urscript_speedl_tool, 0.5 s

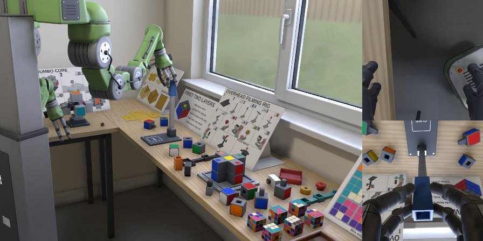R -48 385 1782, 29 94 17, -49 -1 87, 19, tips 18 -18 147, 18 17 146, -18 20 147, -18 -20 147. L -573 636 1719, 23 96 19, 42 8 -91, 126, tips 18 74 147, 18 -74 147, -18 -74 147, -18 74 147. Base. Camera 680, 1 31 95, 100 -3 0

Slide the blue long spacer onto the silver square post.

speedl(in_tool([0.036, 0.001, 0.101, 0.00, 0.00, 0.00]), a=5) # right
rq_move(216) # right
set_thumb([0.000, 0.000, 0.000]) # right
set_index([0.000, 0.000, 0.000]) # right
set_middle([0.000, -0.001, -0.002]) # right
set_ring([0.000, 0.004, -0.003]) # right
speedl(in_tool([0.000, 0.000, 0.000, 0.00, 0.00, 0.00]), a=5) # left
rq_move(0) # left
set_thumb([0.000, 0.000, 0.000]) # left
set_index([0.000, 0.000, 0.000]) # left
set_middle([0.000, 0.000, 0.000]) # left
set_ring([0.000, 0.000, 0.000]) # left
set_base([0.000, 0.000, 0.000])
